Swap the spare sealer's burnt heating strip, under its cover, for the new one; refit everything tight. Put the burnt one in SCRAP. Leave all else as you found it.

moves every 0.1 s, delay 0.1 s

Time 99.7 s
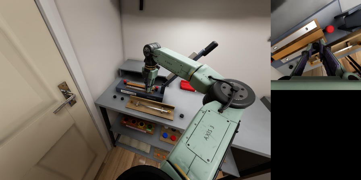C540 R521606383500600500573500431020e567556306 E513540

R500500500500443500500
R500500499500445500500e502512502
R500500499500444500500
R500500500500443500500
R500500500500443500500e501498498
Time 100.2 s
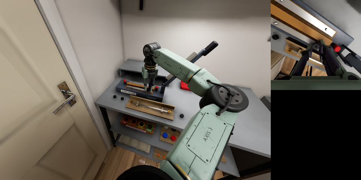C540 R521606383500600500593500538020e568562308 E513540

R500500500500444500500
R501500500500444501500
R500500500500443501500
R500500500500443500500e500496499
R500500500500443500500e499490498
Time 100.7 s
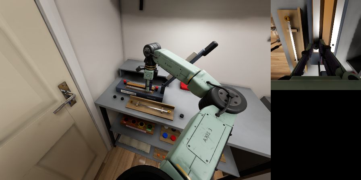C540 R521606383500600500524500597020e568563308 E513540

R501500500500444500500
R501500500500444500500
R500500500500444500500e500504501
R500500500500444500500e500495498
R500500500500443500500
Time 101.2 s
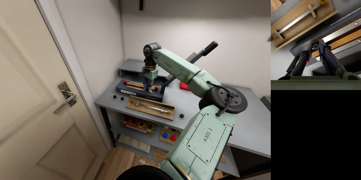C540 R522606383500600500422500562020e568561307 E513540

R500500500500443500500
R500500500500443500500
R500500500500447500500
R500500500500467500500
R500500500500487500500
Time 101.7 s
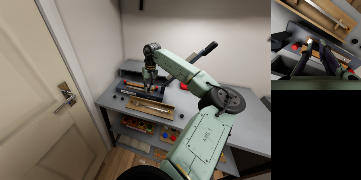C540 R522606383500600500403500475020e569564308 E513540

hold
hold
R500500500500500500510
R500500500500500500509
hold
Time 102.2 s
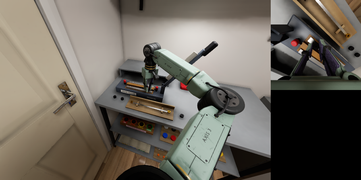C540 R522606383500600500407500464023e568564308 E513540

hold
R500500500500504500500
R500500500500525500500
R500500500500547500500
R500500499500559500500
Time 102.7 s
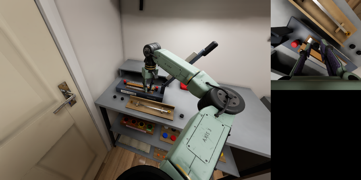C540 R522606383500600500401500489029e568563308 E513540

R500500499500560500500
R500500500500561500500
R500499500500560500500
R500500500500561500500
R500500500500561500500
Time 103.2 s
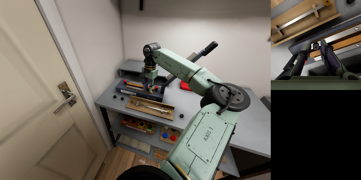C540 R522606383501600500445501584029e568558307 E513540

R500500500500560500500e498486496
R500499500500560500500
R499500500500560500500
R499500500500560500500
R500500500500560500500e500497498
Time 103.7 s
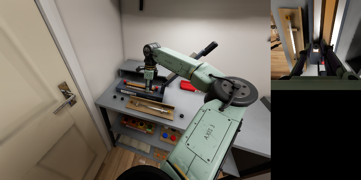C540 R521606383500600499542500591029e567552305 E513540

R500500500501561500500
R500500500500560500500e500497498
R500499500500559500500e501504501
R500500501500560500500
R500501501500560500500e499497499
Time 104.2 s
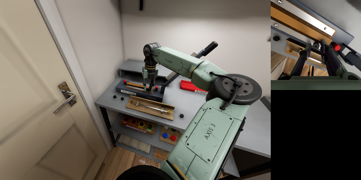C540 R521606383500600500600500502029e567551305 E513540

R500500500500560500500e501502500
R500500500500561500500
R501500500500560500500e500501501
R500499500500557500500e501503501
R500500500500536500500
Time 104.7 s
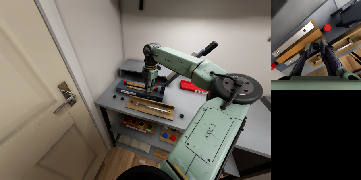C540 R521606383500600500536500407029e567551305 E513540

hold
hold
hold
R500500500500500500485
hold
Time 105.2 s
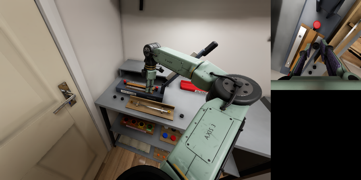C540 R521606383500600500516500401029e566551304 E513540

hold
hold
hold
R500500500500500500492
R500500500500488500500
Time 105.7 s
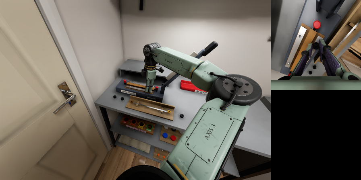C540 R521606383500600500516500401020e566551304 E513540

R500500500500466500500
R500500500500450500500
R500500500500445500500
R500500500500444500500
R500500500500445500500
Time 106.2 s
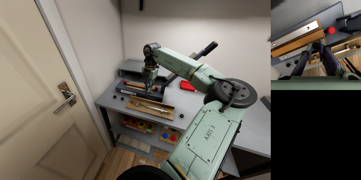C540 R521606383500600500584500446020e568555306 E513540

R500499500500445500500
R500499500500445500500
R500499500500443500500
R500499500500444500500
R500499500500445500500
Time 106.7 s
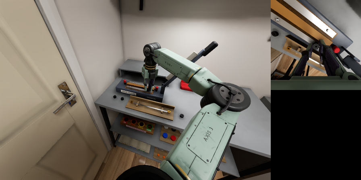C540 R521606383500600500594500534020e568560307 E513540

R500499500500444500500
R500499500501445500500e500497499
R500499500501445500500
R501498500500445500500
R500498500500445500500
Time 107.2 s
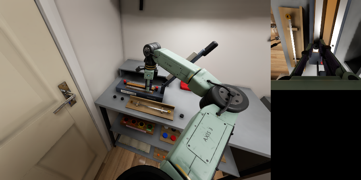C540 R521606383500600500508500600020e568562307 E513540

R500498500500444500500e500495498
R500498500500444500500e500491497
R500498500500445500500
R500498500500445500500
R500498500500444500500e500501500
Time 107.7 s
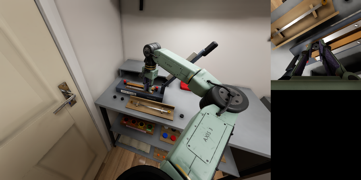C540 R522606383500600500419500559020e568562307 E513540

R500498500500444500500e499493498
R500497500500444500500
R500497500500444500500
R500497500500456500500
R500497500500479500500
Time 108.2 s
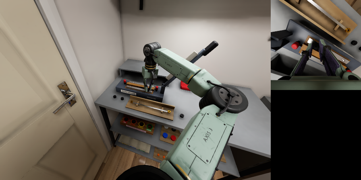C540 R522606383500600500406500466020e568562307 E513540

hold
hold
R500500500500500500500
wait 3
R500500500500500500510
R500500500500500500509
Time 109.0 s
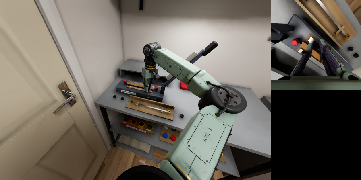C540 R522606383500600500407500462020e568563308 E513540

hold
hold
R500500499500502500500
R500500499500520500500
R500500500500543500500
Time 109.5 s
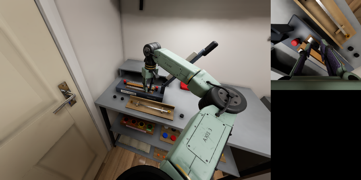C540 R522606383500600500404500473029e568562308 E513540

R501500500500557500500
R500500500500561500500
R500500500500560500500
R500500500500560500500
R500500500500561501500
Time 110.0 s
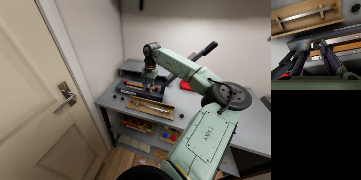C540 R522606383501600500423501564029e568558307 E513540

R500500499500561500500
R499500499500560500500
R499500500500561500500
R500500500500560500500
R500499500500561500500e499494498
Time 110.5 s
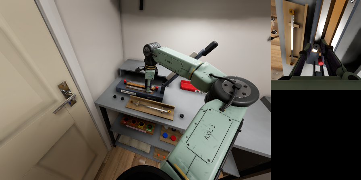C540 R521606383500600500525500597029e567552305 E513540

R499499500500560500500e500499499
R500500501500559500500
R500501501500560500500e500500500
R500500500500561500500e501501500
R500501500500561500500e500499499
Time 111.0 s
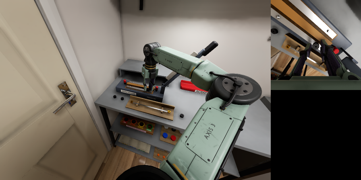C540 R521606383500600500600500509029e566551305 E513540

R500500500500561500500e501502500
R500500500500560500500
R500500501500558500500e500501501
R500500500500541500500e501506502
R500500500500516500500
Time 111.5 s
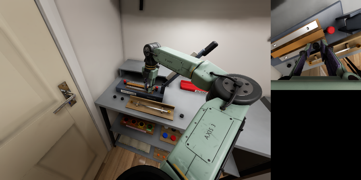C540 R521606383500600500564500423029e566550305 E513540

hold
hold
hold
hold
R500500500500500500485
hold
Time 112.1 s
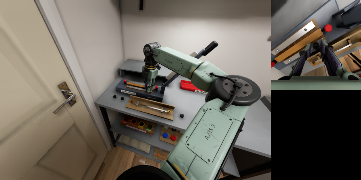C540 R521606383500600500559500419029e567551305 E513540

hold
hold
hold
hold
R500500500500491500492
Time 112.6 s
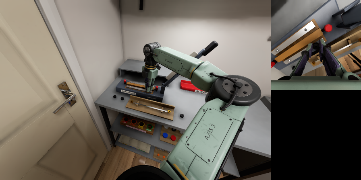C540 R521606383500600500559500419020e567551305 E513540

R500500500500468500500
R500500500500448500500
R500500499500441500500
R500500499500440500500
R500499499500439500500
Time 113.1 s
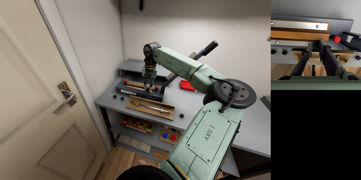C540 R521605383500600500600500492020e568556306 E513540

R500499499500439500500
R500499499500439500500
R500499499500439500500
R501499499500440500500
R501499500501439500500e501499499
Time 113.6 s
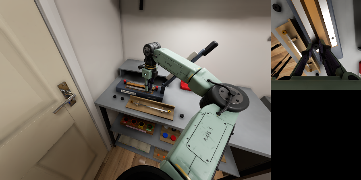C540 R521605383500600500550500587020e568561307 E513540

R501499500501440500500
R500498500500440500500
R500498500500439500500
R500498500500440500500e500494497
R501498500500440500500
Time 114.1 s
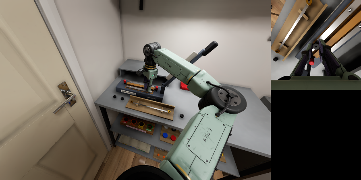C540 R521606383500600500454500589020e568563308 E513540

R501498500500439500500e500500500
R500498500500440500500
R500498500500439500500
R500497500500440500500
R500497500500448500500
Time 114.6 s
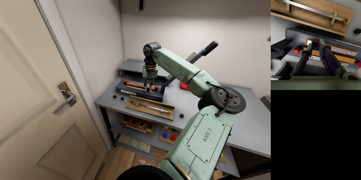C540 R522606383500600500400500497020e568563308 E513540

R500497500500473500500
R500497500500491500500
hold
hold
R500500500
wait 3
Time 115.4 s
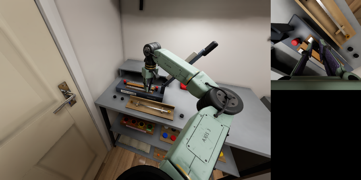C540 R522606383500600500408500462020e568565309 E513540

R500500500500500500510
R500500500500500500509
hold
hold
R500500500500505500500
R500500499500526500500
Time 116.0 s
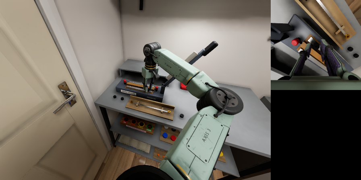C540 R522606383500600500407500462029e568565309 E513540

R500499499500546500500e500481494
R500499500500555500500
R501499500500556500500
R500501500500555500500e499488495
R500501500500557500500
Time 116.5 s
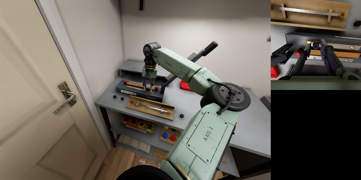C540 R522605383500600500407500536029e568559307 E513540

R500500499500557500500e500494497
R500499500500555500500
R500500500500555500500
R499500500500556500500
R499500500500556500500
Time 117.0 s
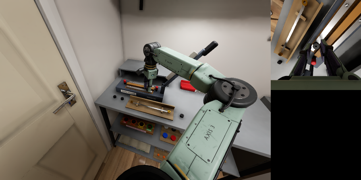C540 R522605383500600500484500599029e567553305 E513540

R500500500500557500500
R500500500500556500500e499495498
R500500500500556500500e501501500
R499500500500556500500e502506501
R500500500500557500500
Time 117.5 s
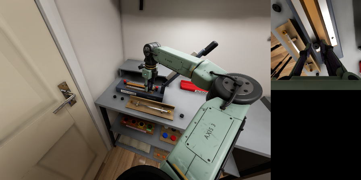C540 R521606383500600500583500556029e566551305 E513540

R500500501500557500500e500502501
R500500501500555500500e501503501
R500501500500556500500
R500500500500551500500e499496499
R500499500500531500500
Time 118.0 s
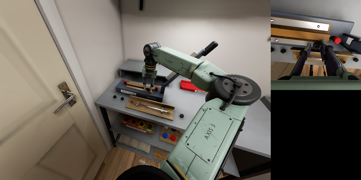C540 R521606383500600500591500458029e566550304 E513540

hold
hold
hold
hold
R500500500500500500485
hold
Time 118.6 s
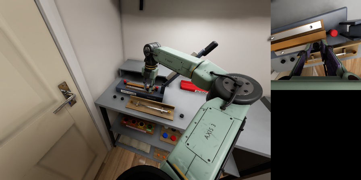C540 R521606383500600500582500442029e566550304 E513540

hold
hold
hold
hold
R500500500500495500492
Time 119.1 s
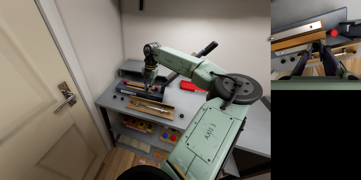C540 R521606383500600500582500442020e566550304 E513540

R500500500500475499500
R500500500500454499500
R500500500500446500500
R500500500500444500500
R500499500500444500500
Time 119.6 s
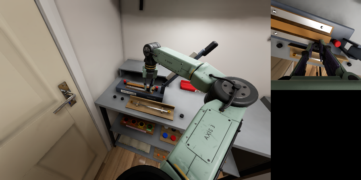C540 R521606383500600500599500514020e567554306 E513540

R500499500500444500500
R500499500500443500500
R500499500500444500500
R500499500500444500500
R500499500500444500500
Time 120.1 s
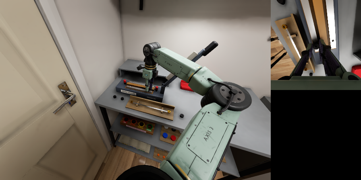C540 R521606383500600500548500588020e568559307 E513540

R500498500500443500500
R500498500500444500500e500498499
R500498500500444501500
R500498500500445500500
R500498500500444500500
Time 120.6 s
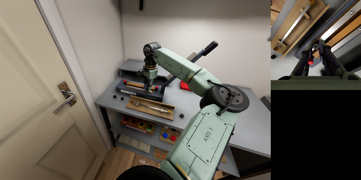C540 R522605383500600500448500585020e568561307 E513540

R500498500500444500500e500495498
R500498500500444500500e499491498
R500497500500444500500
R500497500500444500500
R500498500500450500500
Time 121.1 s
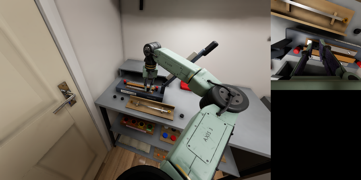C540 R522604383500600500401500488020e568562308 E513540

R501501500500470500500
R500501500500489500500
hold
hold
R500493500
